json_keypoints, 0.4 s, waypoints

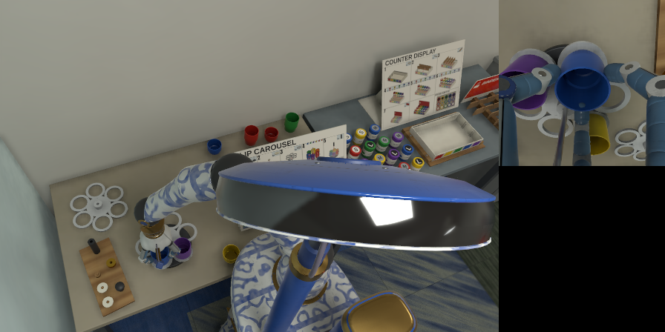R 305 345 110, -1 0 -100, 62 79 -1, 49, tips 0 -32 146, 29 17 146, -28 16 146. Base. Camera -230 369 1298, 51 -28 -82, -39 -92 7
{"arm": {"points": [306.8, 345.0, 230.0, 284.0, 317.3, 110.4, 326.9, 371.8, 109.7], "thumb": [0.0, -32.2, 146.4], "index": [28.9, 16.7, 146.2], "middle": [-28.1, 16.3, 146.2]}, "base": [0.0, 0.0, 0.000]}

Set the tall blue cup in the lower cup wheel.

{"arm": {"points": [306.8, 345.1, 219.4, 288.7, 323.4, 99.7, 322.4, 366.2, 99.2], "thumb": [0.0, -24.0, 143.4], "index": [17.6, 10.2, 142.6], "middle": [-16.9, 9.7, 142.6]}}
